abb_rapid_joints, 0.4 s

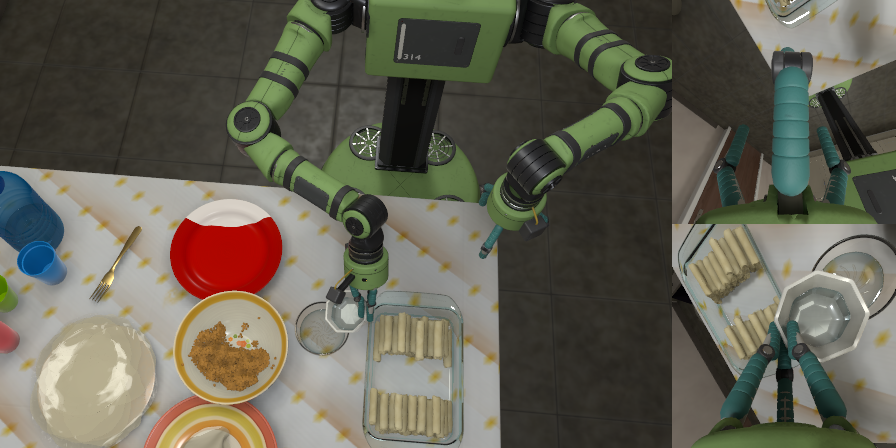R joints 78 29 -80 89 -124 74 62, 626 -92 127, 50 9 -86, 1 -100 -9, 9. L joints 118 27 -100 79 114 -98 52, 512 124 314, 0 0 -100, 0 -100 0, 102. Torso joints 658. Camera 983 -120 1346, -41 -4 -91, -9 100 0
T_ROB_R: MoveAbsJ [77.6,29.1,-79.9,89.1,-124.4,73.8,61.9], vmax, fine, tool0;
T_ROB_R: g_MoveTo 9.0;
T_ROB_L: MoveAbsJ [117.9,26.7,-99.8,78.9,113.8,-97.8,51.7], vmax, fine, tool0;
T_ROB_L: g_MoveTo 102.0;
Set_torso [657.9];

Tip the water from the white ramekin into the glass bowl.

T_ROB_R: MoveAbsJ [77.3,29.6,-78.9,88.8,-123.1,73.1,61.8], vmax, fine, tool0;
T_ROB_R: g_MoveTo 0.8;
T_ROB_L: MoveAbsJ [117.9,26.7,-99.8,78.9,113.8,-97.8,51.8], vmax, fine, tool0;
